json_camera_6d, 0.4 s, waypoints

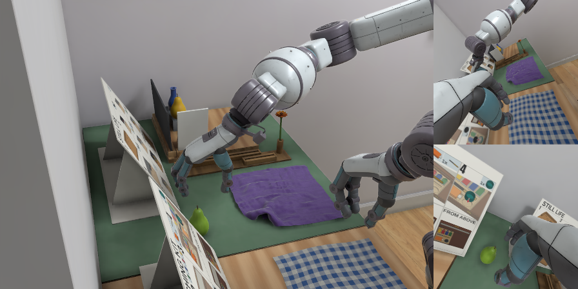R -30 107 1143, -1 86 51, -100 3 -8, 79, tips 21 8 153, 30 107 154, 5 107 155. L 283 133 897, -1 86 51, 56 43 -71, 23, tips 22 -36 154, 30 -80 155, 6 -80 154. Base. Camera 807, 1 -86 -51
{"right": {"position": [-0.030, 0.107, 1.143], "rotation": [0.080, 0.511, -0.856, -0.997, 0.029, -0.076], "gripper": 0.079, "thumb": [0.021, 0.008, 0.153], "index": [0.030, 0.107, 0.154], "middle": [0.005, 0.107, 0.155]}, "left": {"position": [0.283, 0.133, 0.897], "rotation": [0.826, -0.280, 0.489, 0.564, 0.425, -0.708], "gripper": 0.023, "thumb": [0.022, -0.036, 0.154], "index": [0.030, -0.080, 0.155], "middle": [0.006, -0.080, 0.154]}, "base": [0.000, 0.000, 0.000]}

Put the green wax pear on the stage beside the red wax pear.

{"right": {"position": [-0.048, 0.148, 1.136], "rotation": [0.088, 0.510, -0.855, -0.996, 0.033, -0.083], "gripper": 0.079, "thumb": [0.021, 0.007, 0.153], "index": [0.030, 0.107, 0.154], "middle": [0.005, 0.107, 0.155]}, "left": {"position": [0.283, 0.133, 0.897], "rotation": [0.826, -0.281, 0.489, 0.564, 0.427, -0.707], "gripper": 0.023, "thumb": [0.022, -0.036, 0.154], "index": [0.030, -0.080, 0.155], "middle": [0.006, -0.080, 0.154]}, "base": [0.000, 0.000, 0.000]}
